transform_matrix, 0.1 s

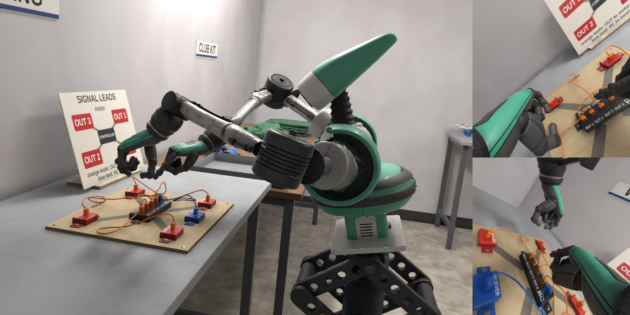R 520 156 95, 27 26 -93, 66 65 37, 0, tips 26 81 91, 27 105 124, 6 43 74, -10 40 66, -21 39 59. L 557 310 127, 3 0 -100, -100 2 -3, 11, tips 17 -29 106, 17 -67 108, 6 -43 74, -10 -40 66, -22 -39 60. Base. Camera 39 1367 419, 24 -95 -19, -96 -26 8
right matrix: -0.703 0.659 0.268 0.520 0.711 0.653 0.262 0.156 -0.002 0.374 -0.927 0.095; gripper: 0.000; thumb: 0.026 0.081 0.091; index: 0.027 0.105 0.124; middle: 0.006 0.043 0.074; ring: -0.010 0.040 0.066; little: -0.021 0.039 0.059
left matrix: -0.017 -0.999 0.030 0.557 -1.000 0.017 -0.001 0.310 0.001 -0.030 -1.000 0.127; gripper: 0.011; thumb: 0.017 -0.029 0.106; index: 0.017 -0.067 0.108; middle: 0.006 -0.043 0.074; ring: -0.010 -0.040 0.066; little: -0.022 -0.039 0.060
base: 0.000 0.000 0.000

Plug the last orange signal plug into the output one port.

right matrix: -0.703 0.659 0.266 0.521 0.711 0.654 0.260 0.129 -0.002 0.371 -0.928 0.124; thumb: 0.026 0.084 0.087; index: 0.027 0.100 0.126; middle: 0.006 0.044 0.074
left matrix: -0.017 -0.999 0.027 0.557 -1.000 0.018 0.001 0.318 -0.002 -0.027 -1.000 0.142; index: 0.017 -0.066 0.108; ring: -0.010 -0.040 0.065; little: -0.021 -0.039 0.060
